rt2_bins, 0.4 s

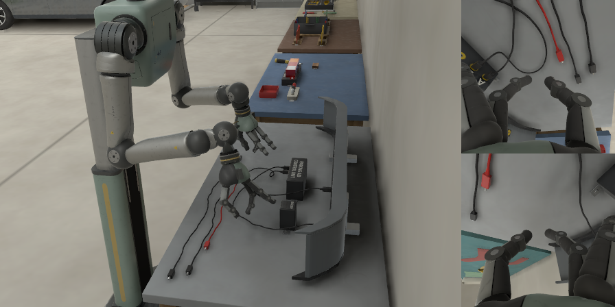R 477 -389 128, 24 -27 -93, 79 61 3, 20, tips 0 -19 144, 23 101 131, 0 19 147, -23 96 134. L 411 101 111, 15 9 -98, -85 52 -8, 20, tips 0 20 145, 23 -103 129, 0 -18 147, -23 -103 129. Base. Camera 754 -1608 896, -22 88 -42, 97 22 -4

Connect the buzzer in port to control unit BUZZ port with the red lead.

0 75 118 112 129 128 50 214 128 128 128 128 128 128 128 128 128 128 128 128 104 134 114 129 135 204 214 128 128 128 128 128 128 128 128 128 128 128 128 128 128 128
